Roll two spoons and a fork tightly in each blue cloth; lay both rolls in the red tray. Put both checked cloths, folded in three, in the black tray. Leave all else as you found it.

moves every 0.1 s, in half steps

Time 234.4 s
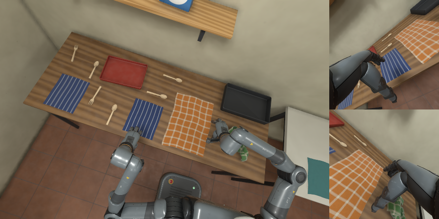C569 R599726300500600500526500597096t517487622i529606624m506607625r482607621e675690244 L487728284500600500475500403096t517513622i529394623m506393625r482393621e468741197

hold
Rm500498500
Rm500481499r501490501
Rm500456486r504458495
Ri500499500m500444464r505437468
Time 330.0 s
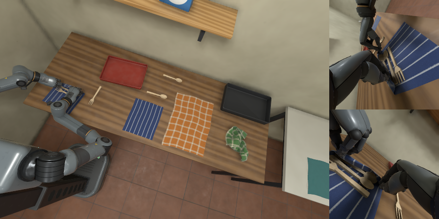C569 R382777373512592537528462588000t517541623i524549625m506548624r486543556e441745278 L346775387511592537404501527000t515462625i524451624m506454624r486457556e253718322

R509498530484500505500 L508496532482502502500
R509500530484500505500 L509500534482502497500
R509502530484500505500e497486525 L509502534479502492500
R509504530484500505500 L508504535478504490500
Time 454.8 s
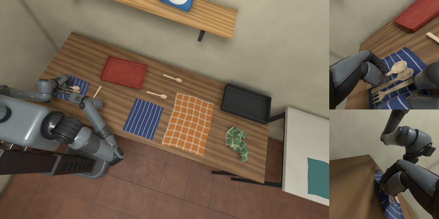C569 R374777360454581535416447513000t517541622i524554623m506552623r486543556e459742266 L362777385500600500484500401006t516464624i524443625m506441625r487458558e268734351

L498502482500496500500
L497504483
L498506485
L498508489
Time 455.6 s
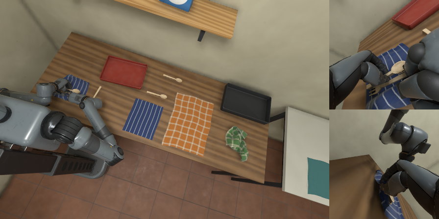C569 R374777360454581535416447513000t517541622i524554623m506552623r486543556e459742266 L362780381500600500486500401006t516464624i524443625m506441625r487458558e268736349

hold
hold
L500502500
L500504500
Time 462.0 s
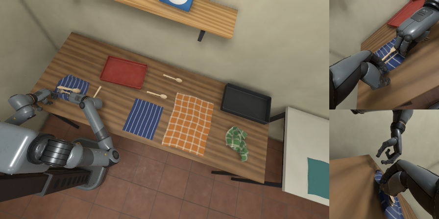C569 R374777361454581535416447512000t517541622i524554623m506552623r486543556e452747262 L347768353500600500471500404019t517471623i525435624m506436625r487459566e274751278

R506500525 B486500500
R505500523 B487500500
R506500522 B489500500
R505500520 B490500500
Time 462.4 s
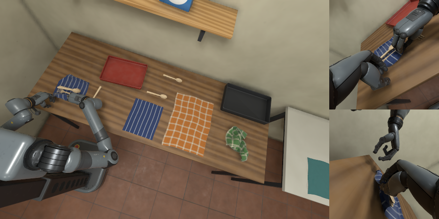C569 R374777360454581535416447512000t517541622i524554623m506552623r486543556e451747261 L345768348500600500471500404019t517471623i525435624m506436625r487460566e273751273

R504500518 B491500500
R504500514 B493500500
R504498510 B495500500
R503500508 B496500500
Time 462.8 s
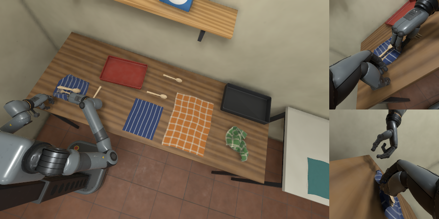C569 R374777360454581535416447512000t517541622i524554623m506552623r486543556e450747261 L345768345500600500471500404019t517471623i525435624m506436625r487459566e272751270

hold
R499500503
hold
hold
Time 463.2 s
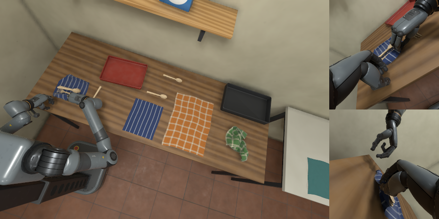C569 R374777360454581535416447513000t517541622i524554623m506552623r486543556e449747261 L345768345500600500471500404019t517471623i525435624m506436625r487459566e272751269

hold
hold
R501498502496500500500 L503502501504500495500t500505500i500495500m500495500
R500496504491500501500 L504504502509500492500t500508500i501492500m500491500
R500494507487500501500 L505506504513500487500
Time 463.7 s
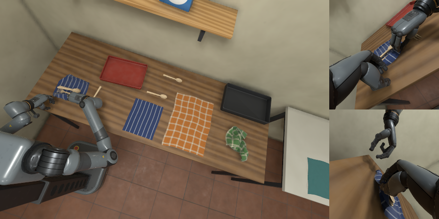C569 R374777361453582533416447514000t517541622i524554623m506552623r486543556e450747262 L345769345503600503471504404027t517475623i525431624m506432625r487459566e270750267

R500494507484500501500 L509506506516502483500
R501494509482500502500 L509508506519502481500
R501494509480500503500 L510508505519500481500
R501492509480500503500 L511508507518500480500
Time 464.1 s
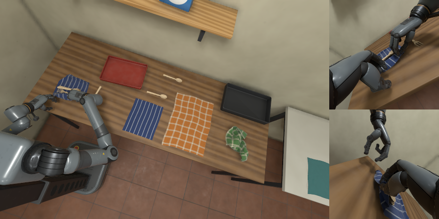C569 R374776362452585522417448521000t517541622i524554623m506552623r486543556e450746267 L348770347516598515472519406035t517479623i526427624m506427625r487459566e266746259

R501492509482500502500 L511508510518502480500
R501492509482500502500 L511512510519502481500
R501494509480502503500 L512512511519502481500
R501494509482502502500 L514512515520504483500
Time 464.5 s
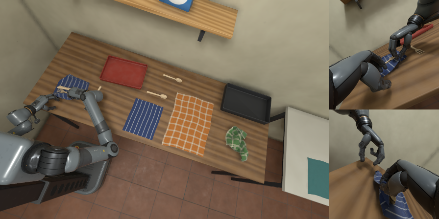C569 R374774364451587510418450529000t517541622i524554623m506552623r486543556e450745272 L351772350530591527474535410035t517479623i526427624m506427625r487459566e266743252

R501494509482500502500 L516512518518504484500
R501492509482500502500 L516514518518504484500
R502492511482500502500 L516514518517504485500
R501494509483500503500 L513514518516504488500
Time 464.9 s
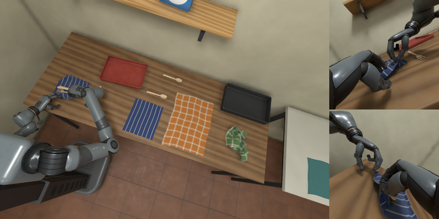C569 R375773365450586498419454535000t517541622i524554623m506552623r486543556e450743277 L355775354541583538476550416035t517479623i526427624m506427625r487459566e273744247

R501496506485500502500 L511510514513504490500
R500496504491500501500 L508508509509504492500
R499498503496500500500 L506504506506502494500
L502502503
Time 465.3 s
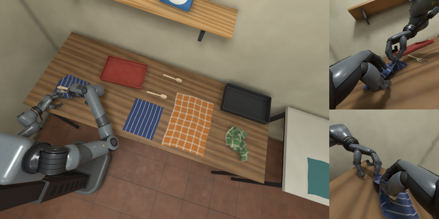C569 R375772366449585492419455539000t517541622i524554623m506552623r486543556e449742280 L357776356547577542477557421035t517479623i526427624m506427625r487459566e280745244

R500500500498500501500
hold
hold
Le493500504
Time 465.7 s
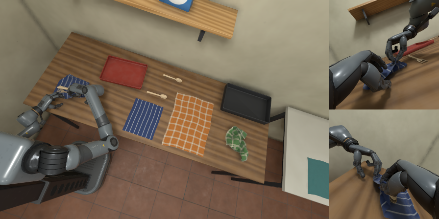C569 R375772366448585491419455539000t517541622i524554623m506552623r486543556e449742281 L357776356548577542478557421035t517479623i526427624m506427625r487459566e280745244

Le481500512
Le474500519
Le469500522
L501498502e465498527
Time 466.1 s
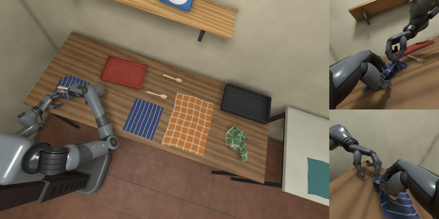C569 R375772366448585491420455539000t517541622i524554623m506552623r486543556e449742281 L357776356547577542478557421035t517479623i526427624m506427625r487459566e275745248

Le459496533
L503500501502500499500t500506500i500495500m500495500e467498530
R500498500497500499500 L502502503502498499500
R501496502494500501500 L504500507502494499500
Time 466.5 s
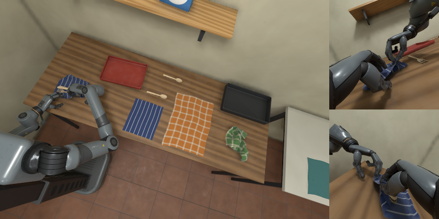C569 R375772366448585490419456539000t517541622i524554623m506552623r486543556e449742281 L357777357547577543478558421043t517483623i526424625m506423625r487459566e270745253

R501496502492500503500 L509502511502492499500i500498500e524510497
R501496502490500504500 L510504513503490501500e525512499
R500496504489500502500 L508504514503490501500e530512495
R500496504489500502500 L508502514503490498500e535510492
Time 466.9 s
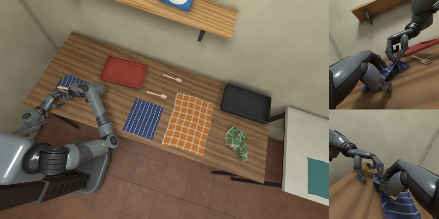C569 R375771367447583484420457542000t517541622i524554623m506552623r486543556e449742283 L359777359544576548484559421046t517485623i526422625m506422625r487459566e275748252

R499496503490500504500 L508502514503490498500e534510493
R501496502492500503500 L508502514503490501500e531510497
R501496502492500503500 L507504512503492501500
R499498503494500501500 L505502508502492499500
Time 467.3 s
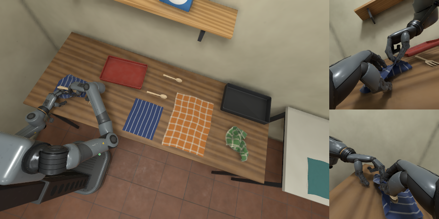C569 R375770367445581480421458545000t517541622i524554623m506552623r486543556e449741285 L361778362541575552489561421046t517485623i526422625m506422625r487459566e282750251

R498500501496500500500 L503502508502494499500
hold
R500498500498500501500
hold
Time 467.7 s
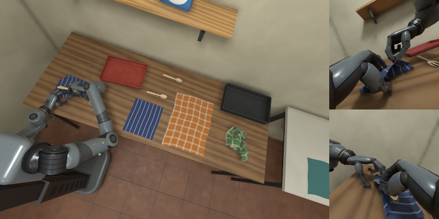C569 R375770367445580477421459546000t517541622i524554623m506552623r486543556e448741285 L361778363540574554492562422046t517485623i526422625m506422625r487459566e283750252

R500500500
hold
hold
L502500503
L503500508
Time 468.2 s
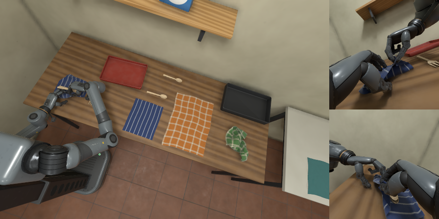C569 R375770367445580477421459546000t517541622i524554623m506552623r486543556e448741285 L362778364540574554492562422046t517485623i526422625m506422625r487460566e283750252

L503500512
L502500515
L503498517
L503498517e498508523
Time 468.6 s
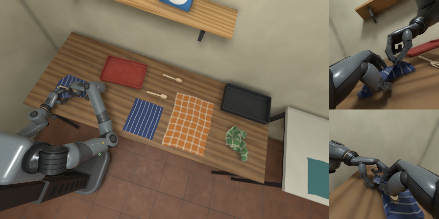C569 R375770367444580477421459546000t517541622i524554623m506552623r486543556e448741285 L362778367540574554492562422046t517485623i526422625m506422625r487459566e285752254

L505500516e489508528
L503500517e489506528
L502498518e495504522
L501496516
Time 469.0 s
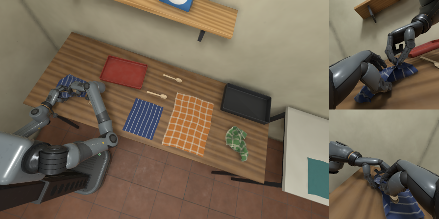C569 R375770367445580477421459546000t517541622i524554623m506552623r486543556e448741285 L363778371540574554492562422046t517485623i526422625m506422625r487459566e283753260

L496494512504500500500
L492490510509502499500
L488490507511502498500
L489490505511504498500
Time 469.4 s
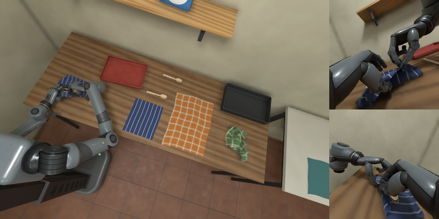C569 R375770367444580477421459546000t517541622i524554623m506552623r486543556e448741285 L362776373541571557492566425046t517485623i526422625m506422625r487459566e282753261

L486490504509506499500
L485490502509506499500
L485492502509506499500
L487494501509506499500
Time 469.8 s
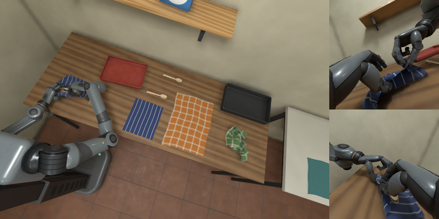C569 R375770367444580477421459546000t517541622i524554623m506552623r486543556e448741285 L358774374544567560489571430046t517485623i526422625m506422625r487459566e272751267

L487494501508506497500
L488494500506504499500
L491496501504502500500
L496498500502502499500
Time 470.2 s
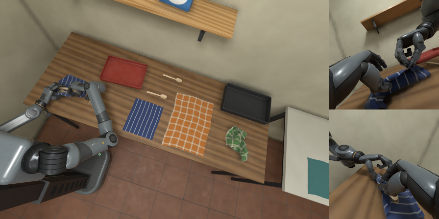C569 R375770367444580477421459546000t517541622i524554623m506552623r486543556e448741285 L356773374546563562488574434046t517485623i526422625m506422625r487459566e264748272

L498498501502502499500
hold
L500500500
hold
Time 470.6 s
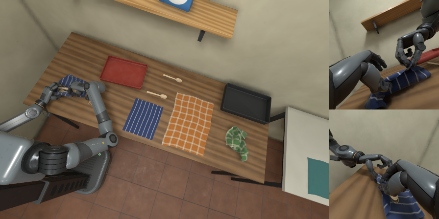C569 R375770367445580477421459546000t517541622i524554623m506552623r486543556e448741285 L356773374547563562488574434046t517485623i526422625m506422625r487459566e263747273

hold
L496500500
L492500503500502500500
L487498506503504501500
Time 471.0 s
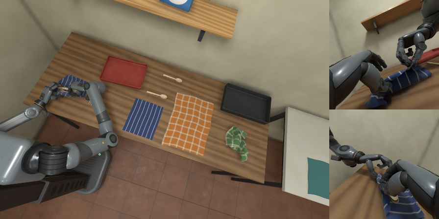C569 R375770367444580477421459546000t517541622i524554623m506552623r486543556e448741285 L354773375547563562487575435046t517485623i526422625m506422625r487459566e262746274

L484496508504504500500
L481498507503506498500
L483498506502506499500
L484498508503504501500
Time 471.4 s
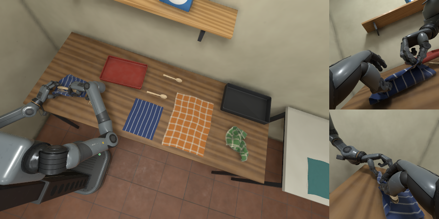C569 R375770367445580477421459546000t517541622i524554623m506552623r486543556e448741285 L351772376550561562485576437046t517485623i526422625m506422625r487459566e255742280

L484498508502504499500
L483500506500504500500
L481500507500504500500
L483498506
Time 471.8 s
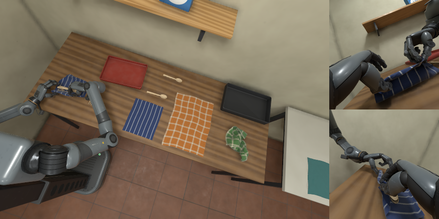C569 R375770367444580477421459546000t517541622i524554623m506552623r486543556e448741285 L347772378552560561483577438046t517485623i526422625m506422625r487459566e250737284

L487498506500502500500
L490500504
L494500501500502500500
hold
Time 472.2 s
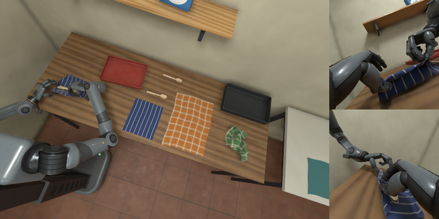C569 R375770367444580477421459546000t517541622i524554623m506552623r486543556e448741285 L345772379553560560483577438046t517485623i526422625m506422625r487459566e248735286

hold
hold
L500502500497500502500t500495500i500505500m500505499
L499502498494500501500
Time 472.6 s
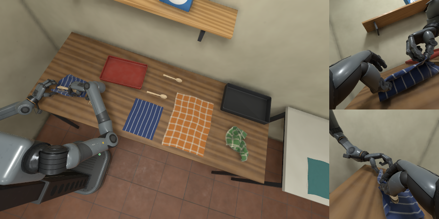C569 R375770367445580477421459546000t517541622i524554623m506552623r486543556e448741285 L345772379552561559482576437045t517484623i526423625m506423625r487459566e248735286

L501502497492500503500t500495500m500505500
L501504497492500503500t500496500i500504500m500504500e506510482
L498504497492500503500i500504500m500504500e507510481
L498502497492500503500t500497500i500504500m500505500
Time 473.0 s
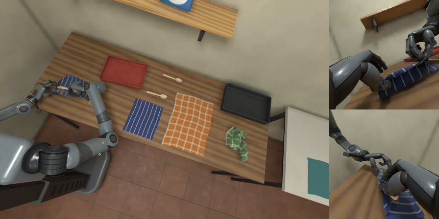C569 R375770367444580477421459546000t517541622i524554623m506552623r486543556e448741285 L345773378551566555481571433032t517478623i526430624m506430624r487459566e249736283

L499502498492500503500t500497500i500504500m500504500
L499502498494500501500t500497500i500504500m500504500
L501502497494500501500t500497500i500504500m500504500
L499502498492500503500t500496500i500504500m500504500
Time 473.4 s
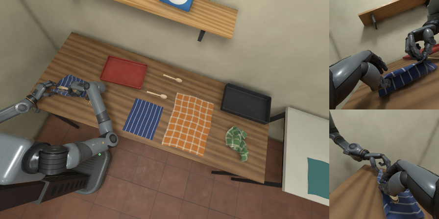C569 R375770367445580477421459546000t517541622i524554623m506552623r486543556e448741285 L344774377550570551480567429024t517475623i525434625m506435624r487459566e251738279

L498502497492500503500i500504500m500504500
L500502496492500503500t500496500i500504500m500504500e521516473
L498502497492498503500t500496500i500505500m500504500e519512477
L498502497492498503500t500496500i500505500m500504500e512508485
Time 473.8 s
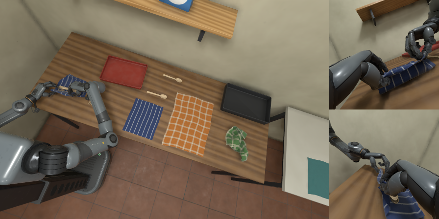C569 R375770367445580477421459546000t517541622i524554623m506552623r486543556e448741285 L344774376549574547479562425014t517471623i525439625m506440624r487459566e255741274

L500502496492500503500t500496500i500505500m500505500
L500504496492500503500t500496500i500505500m500505500
Lt500496500i500505500m500505500
Lt500496500i500505500m500505500
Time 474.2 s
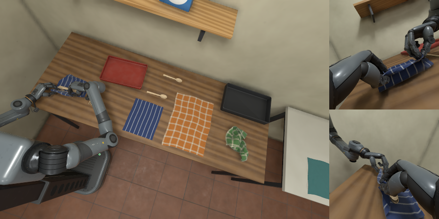C569 R375770367445580477421459546000t517541622i524554623m506552623r486543556e448741285 L344775376548576544478559422004t517466623i524445625m506446624r487459566e252739277

Lt500496500i499505500m500505500
Lt500496500i499506499m500505500
Lt500496500m500505500
Lt500496500
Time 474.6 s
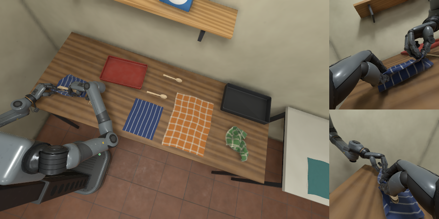C569 R375770367444580477421459546000t517541622i524554623m506552623r486543556e448741285 L344775376548576544478559422000t517463624i524449625m506451625r487459566e252739277

Lt500494500i500503499
hold
Lt500492498i500504499m500505498
Lt501486495i499508497m500508496r500500497
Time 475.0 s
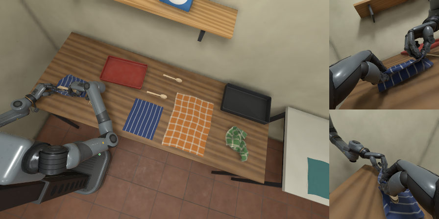C569 R375770367445580477421459546000t517541622i524554623m506552623r486543556e448741285 L344775376548576544478559422000t517463625i524449625m506450626r487459566e252739277

Rt501508497i500495499m500497498 Lt502481493i499511496m500511494
R501500497502500499500t500498500i500504501m500506501r500499503 L500500500497502499500m500510494r500500497
R502500496503500498500t500483502i502517502m500519502r500500506 L500498500494502499500r500500497
R501500494506500499500t499475502i502519501m500524502r500498509 L500498500492502498500r500500497
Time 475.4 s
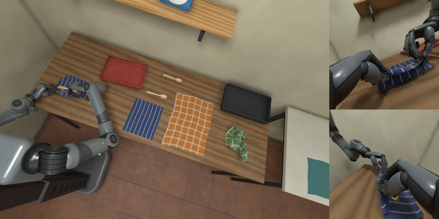C569 R375770367445581478421459545014t517533623i525563625m506563624r487542560e449741285 L344775375549577541478557421000t517463625i524450625m506451625r487459562e250737278

R501500494508500497500i502518501m500520501r500498507 L499498498491504496500r500500497
R501502494508500497500i501511500r500499505 L499498498491504496500r500500497
R500502493509500499500t500495500r500500502 L500496500489504497500
R502502492509500499500 L500496500489504497500r500499497
